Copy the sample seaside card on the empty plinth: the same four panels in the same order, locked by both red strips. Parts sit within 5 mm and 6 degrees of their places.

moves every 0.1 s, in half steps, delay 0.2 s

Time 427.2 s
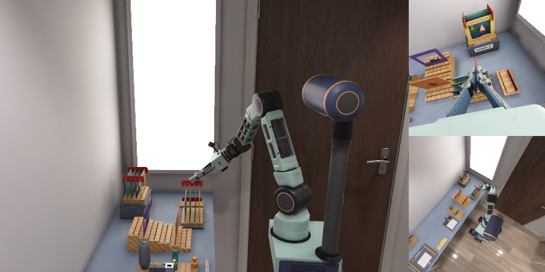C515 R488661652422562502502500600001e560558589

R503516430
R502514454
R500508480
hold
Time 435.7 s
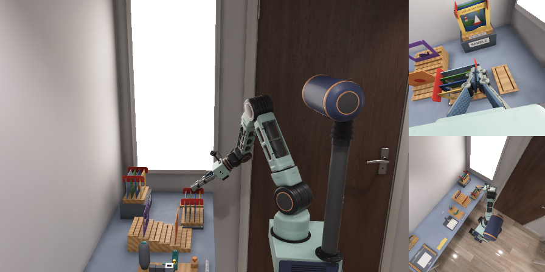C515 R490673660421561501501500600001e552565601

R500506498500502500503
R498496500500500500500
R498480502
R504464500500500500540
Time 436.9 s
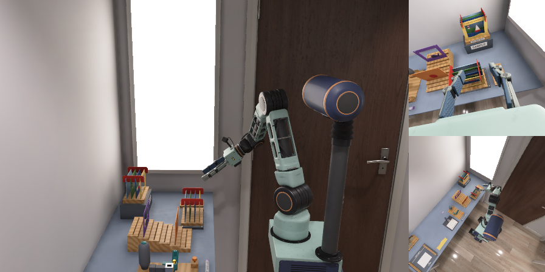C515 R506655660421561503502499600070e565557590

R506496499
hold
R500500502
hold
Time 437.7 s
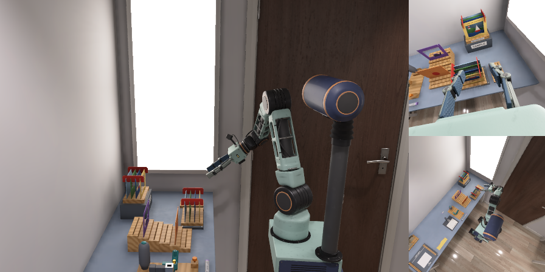C515 R508653660421561502502499600070e567556589

hold
hold
hold
hold
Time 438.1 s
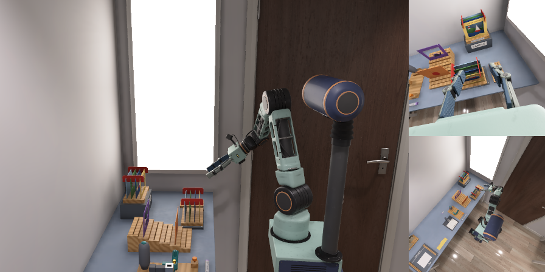C515 R508653660421561502502499600070e567556589

done
